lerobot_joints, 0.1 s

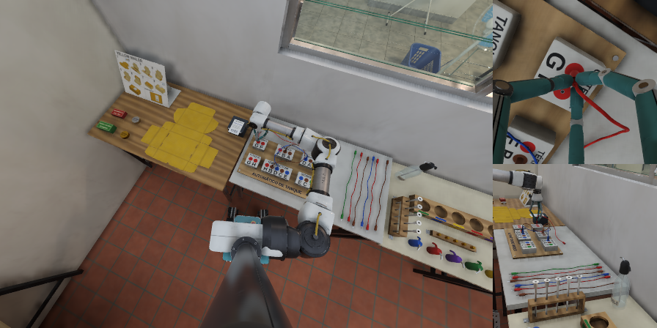R joints 81 22 -93 88 81 -83 84, 624 -38 94, 1 -1 -100, 95 -31 1, 4, tips 0 -9 200, 9 2 200, -4 5 200. Torso joints 411. Base. Camera 44 -1 1109, 36 3 -93, 8 -100 0
{"j1.pos": 81.3, "j2.pos": 22.0, "j3.pos": -93.4, "j4.pos": 87.6, "j5.pos": 80.7, "j6.pos": -83.0, "j7.pos": 84.5, "grip.pos": 2, "thumb_x.pos": 0.0, "thumb_y.pos": -8.6, "thumb_z.pos": 200.2, "index_x.pos": 9.2, "index_y.pos": 2.3, "index_z.pos": 199.9, "middle_x.pos": -4.4, "middle_y.pos": 5.2, "middle_z.pos": 200.1, "t1.pos": 411.4, "forward.pos": 0.0, "left.pos": 0.0, "turn_left.pos": 0.0}

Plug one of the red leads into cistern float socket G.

{"j1.pos": 81.0, "j2.pos": 21.9, "j3.pos": -93.5, "j4.pos": 87.4, "j5.pos": 80.5, "j6.pos": -82.8, "j7.pos": 84.4, "grip.pos": 0, "thumb_x.pos": 0.0, "thumb_y.pos": -2.2, "thumb_z.pos": 198.3, "index_x.pos": 4.3, "index_y.pos": -3.2, "index_z.pos": 197.6, "middle_x.pos": -3.1, "middle_y.pos": 3.5, "middle_z.pos": 199.4, "t1.pos": 411.4, "forward.pos": 0.0, "left.pos": -0.2, "turn_left.pos": 0.0}
